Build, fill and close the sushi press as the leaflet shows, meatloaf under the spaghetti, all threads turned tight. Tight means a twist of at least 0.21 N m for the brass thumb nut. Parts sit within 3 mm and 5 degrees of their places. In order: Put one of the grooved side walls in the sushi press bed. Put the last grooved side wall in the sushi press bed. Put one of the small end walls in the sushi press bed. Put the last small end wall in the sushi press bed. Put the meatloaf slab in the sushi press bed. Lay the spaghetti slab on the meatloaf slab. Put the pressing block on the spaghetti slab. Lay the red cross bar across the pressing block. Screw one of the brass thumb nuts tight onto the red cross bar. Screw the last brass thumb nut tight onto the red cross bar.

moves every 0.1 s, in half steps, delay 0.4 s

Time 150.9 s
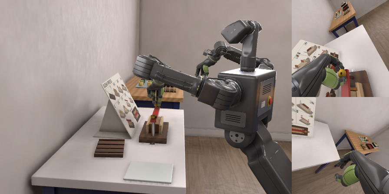C512 R582576724498600498436500577022t515528624i524565626m507565625r490540566l478539560e669554719 L516601672500600499521499402022t517472624i524436625m506435625r490457556l478459551e500540575

hold
hold
L499502498t499483495i498510497m500510497
L501502502t500492498i499505499m500504499
L503502508t501500500i500499500m500499500
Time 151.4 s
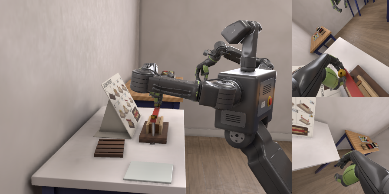C512 R582576724498600498436501577022t515528624i524565626m507565625r490540566l478539560e670554719 L516601672500600500469500405022t516472624i524436625m506435625r490457556l478459551e496554574

L502502513t500502500i500497500m500497500
L491502523t500502500i500495500m500494500
L483502531t499502499i500492500m500493500r500501502l500501502
L491502540t497498499r500502506l500502505
L509500542r500501504l500501504
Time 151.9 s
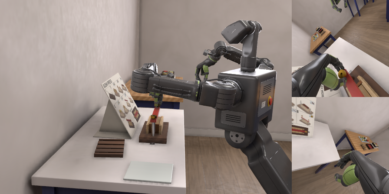C512 R582576724498600498436500577022t515528624i524565626m507565625r490540566l478539560e669554719 L516601672500600500469500405026t517476625i524436625m506435625r490457556l478459551e497554575

L529498531t500492499r500503504
L543496514t503491500r500502504l501501503
L546496490t506492500
L538498471t508497501l501501503
L514500457t508502501r500500502
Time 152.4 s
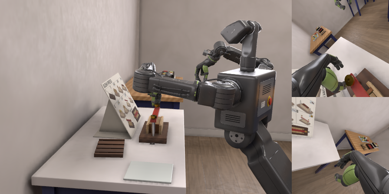C512 R582576725498600498436501577022t515528624i524565626m507565625r490540566l478539560e669554719 L515601681500600500469500405042t511485624i524428625m506427625r490458560l478460555e499555583

L493500454t505504501
L473500468t501505501r500499501l500500501
L463500484t499505501e497502488
L461498507t496504500
L468498524t494502500
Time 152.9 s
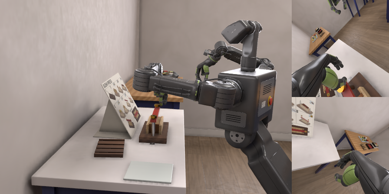C512 R582576724498600498436500577022t515528624i524565626m507565625r490540566l478539560e670554719 L523601677500600500469500405031t518474624i524428625m506427625r490461565l479461559e498554581

L487498538t493498499
L507496542t494493499
L530496533t497491499
L545498516t501490499
L548496492t505491500
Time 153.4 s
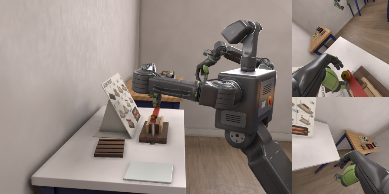C512 R582576724498600498436500577022t515528624i524565626m507565625r490540566l478539560e669554719 L514602677500600500470500405045t518487625i524428625m506427625r490460566l479461559e497555579

L538498471t508495500e496488483
L517500457t508501501e491492465
L494500456t506505501e490502464
L472500466t503507502e492502471
L460502481t500508501
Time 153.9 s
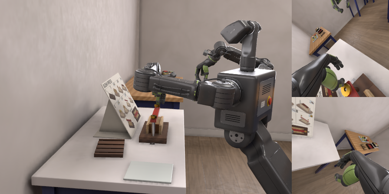C512 R582576725498600498436501577022t515528624i524565626m507565625r490540566l478539560e670554719 L522601682500600500469500405030t510473623i524428625m506427625r490460566l479461559e499555585

L460500505t497507501
L466498525t493505500
L487498538t492500500
L509498542t493495500
L530496533t496492499
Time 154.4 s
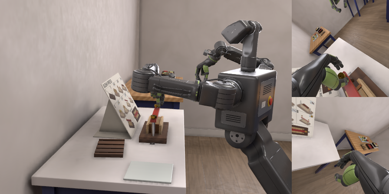C512 R582576724498600498436500577022t515528624i524565626m507565625r490540566l478539560e669554719 L517601674500600500470500405037t522480625i524428625m506427625r490460566l479461559e497554576

L543496517t501490499
L546496493t506490500
L541496472t510493501
L519498458t511500501e491494470
L496500455t508505501e491496465
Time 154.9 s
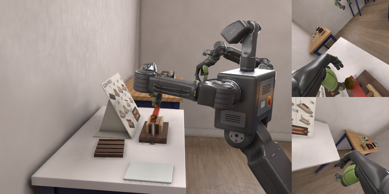C512 R582576725498600498436501577022t515528624i524565626m507565625r490540566l478539560e669554719 L517602682500600500469500405042t506485624i524428625m506427625r490460566l479461559e499555584

L472500466t504507501e492502471
L462502483t500507501e495510486
L461500507t497506501e501506509
L468498527t494504500
L487498538t492499500
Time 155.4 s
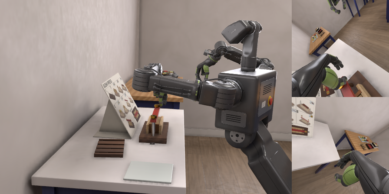C512 R582576724498600498436500577022t515528624i524565626m507565625r490540566l478539560e670554719 L522601675500600500469500405031t519474624i524428625m506427625r490460566l479461559e498554579

L508498540t493494499
L529496531t496491499
L544496518t501489499
L547494494t505490500
L541496472t510493500
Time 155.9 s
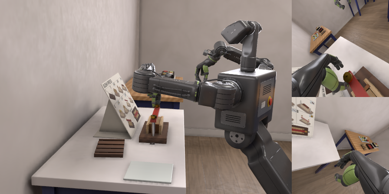C512 R582576724498600498436501577022t515528624i524565626m507565625r490540566l478539560e669554719 L514602679500600500470500405046t514489625i524428625m506427625r490460566l479461559e498555581

L519498458t510501501
L496500455t508505501e491494465
L473500468t504507501
L462500483t500507501
L462500504t496508501
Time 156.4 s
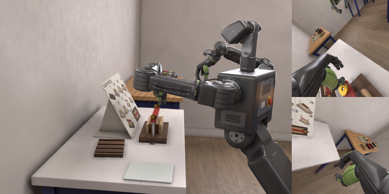C512 R582576725498600498436500577022t515528624i524565626m507565625r490540566l478539560e670554719 L523601679500600500469500405029t513472623i524428625m506427625r490460566l479461559e499554583

L466500525t493506501
L486500539t492500500
L508498543t492495500
L531496532t495492500
L545494516t500490500
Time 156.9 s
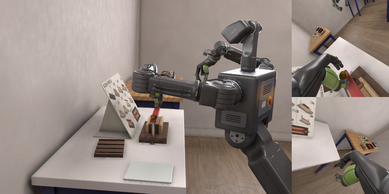C512 R582576724498600498436500577022t515528624i524565626m507565625r490540566l478539560e669554719 L515602675500600500470500405042t522484625i524428625m506427625r490460566l479461559e497555577

L546494493t505490500
L541498472t510493500e496488483
L521500459t511501500e492490471
L496500455t509506501e491496465
L473500465t504508501
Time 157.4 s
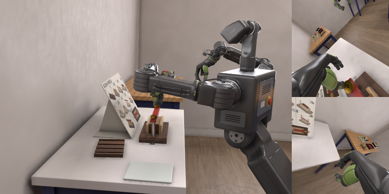C512 R582576725498600498436501577022t515528624i524565626m507565625r490540566l478539560e670554719 L519602683500600500469500405036t505479624i524428625m506427625r490460566l479461559e499555585

L464498479t500508501
L471498483t497508501
L485498481t495505500
Lt496500500
L503498493t497498500
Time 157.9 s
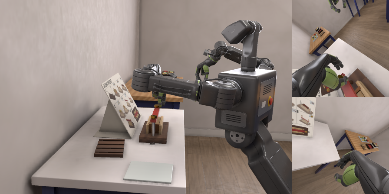C512 R582576724498600498436500577022t515528624i524565626m507565625r490540566l478539560e669554719 L519602674500600500469500405033t522476624i524428625m506427625r490460566l479461559e497554577

Lt498497500
hold
L499496498500496500500t499500500i500499500m500499500
L499494498500468500500
L502492499500438500500
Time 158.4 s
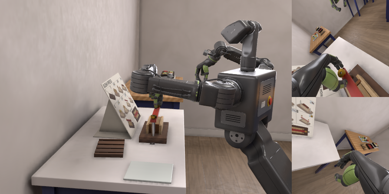C512 R582576724498600498436501577022t515528624i524565626m507565625r490540566l478539560e670554719 L516602671500600500469500405038t516480624i524428625m506427625r490460566l479461559e496555574

L503492498500424500500
L503494498502418499500e507482517
L502494499502416499500
L500494500501408497500
L498496501499398498500
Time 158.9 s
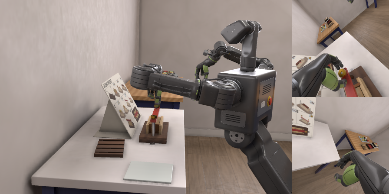C512 R582576724498600498436501577022t515528624i524565626m507565625r490540566l478539560e670554719 L516601671500600500500500400038t515480624i524427625m507426625r490460566l479461559e497550573

L500498500500390500500
L502498499500390500500
L502498499500418500500
L502498496498462501500
hold
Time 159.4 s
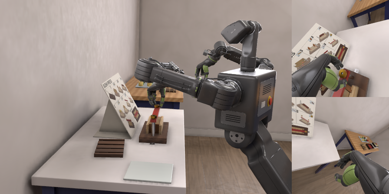C512 R582576724498600498436500577022t515528624i524565626m507565625r490540566l478539560e669554719 L516601672501600500576499435038t515480624i524427625m506426625r490460566l479461559e501544583

L499498496
Lt500499500i500501500m500501500
L502502499t500495500i500505500m500505500
L503506498501502497500
L502504496501506497500t500495500i500505500m500505500
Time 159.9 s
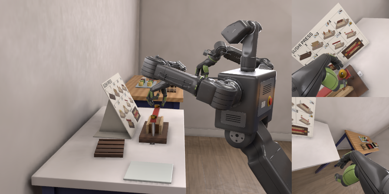C512 R582576724498600498436500577022t515528624i524565626m507565625r490540566l478539560e669554719 L516600672500600500597500477038t515480624i524427625m506426625r490460566l479461559e507543596

L499500496500510500500t500496500i500505500m500505500
L501498497500522500500t500496500i500505500m500505500
L501500497500538500500t500501500i500505500m500501500e487496470
L502500496500548500500t500493498i499503499m500503498
L502498496500552500500t501481494i498508497m499509496r500500498l500499498
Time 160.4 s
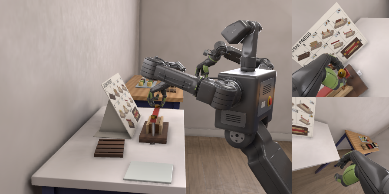C512 R582576725498600498436501577022t515528624i524565626m507565625r490540566l478539560e669554719 L516602672501600500597499474027t515474624i524432625m506432625r490460566l479461559e507544596

L502498496502550499500t503471489i498513495m499514494r500500497l501500497
L501496497503550501500t502471489i498515495m499514494l501500497
L501496497503552501500r500500497l501499497
L501496497502550499500r500500497l501500497e487508463
L501496497500550500500l500500498
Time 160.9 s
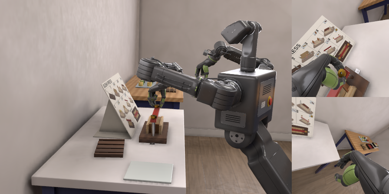C512 R582576724498600498436500577022t515528624i524565626m507565625r490540566l478539560e669554719 L516602672501600499580499440022t516472624i524435625m506435625r490460565l479461558e503544588

L501496497500550500500r500500497l500500498
L501496497502550499500
L501496497503552501500
L501496497501552502500t500472489i498515495m501513495r499499498l500499498
L501496497501552502500
